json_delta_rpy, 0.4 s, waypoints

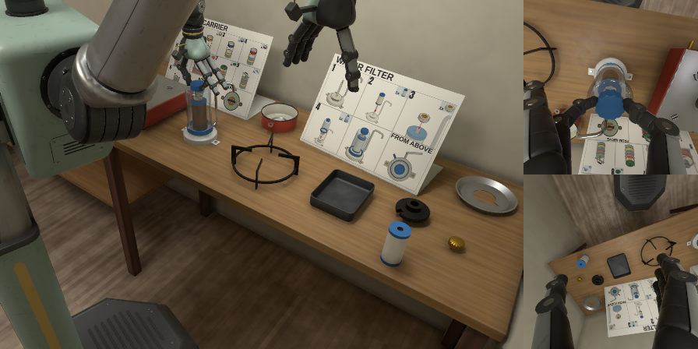R 455 -340 1231, 0 0 -100, 0 100 0, 126, tips 0 -75 145, 23 74 147, 0 74 147, -23 74 147. L 510 211 977, 0 0 -100, -33 95 0, 34, tips 0 26 144, 23 -95 135, 0 -25 146, -23 -95 135. Base. Camera -125 -845 1550, 53 60 -60, 77 -64 4

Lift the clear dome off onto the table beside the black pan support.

{"right": {"position": {"x": 1.2, "y": 0.1, "z": -0.5}}, "left": {"position": {"x": 6.7, "y": 1.4, "z": 3.9}, "rotation": {"roll": -0.1, "pitch": -0.5, "yaw": 16.9}, "grip": 0.11, "thumb": {"thumb_x": 0.0, "thumb_y": -30.8, "thumb_z": -13.8}, "index": {"index_x": 0.0, "index_y": 8.1, "index_z": 6.0}, "middle": {"middle_x": 0.0, "middle_y": 45.7, "middle_z": -25.3}, "ring": {"ring_x": 0.0, "ring_y": 8.0, "ring_z": 5.0}}, "base": {"forward": 0.2, "left": 0.0, "turn_left": 0.0}}
